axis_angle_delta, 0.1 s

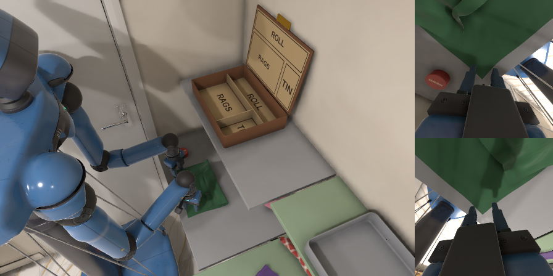R 394 -65 43, 0 0 -100, 83 -56 0, 37. L 393 147 43, 1 0 -100, -83 -56 -1, 37. Base. Camera 303 -669 1196, 20 63 -75, 93 -36 -5

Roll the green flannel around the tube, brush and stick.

right position: -0.5 0.2 -0.1; rotation: 0.00 0.00 -1.00 8.5; gripper: 3.4
left position: -0.5 -0.3 -0.2; rotation: 0.00 0.00 1.00 8.5; gripper: 3.4
base: 0.0 0.0 0.0
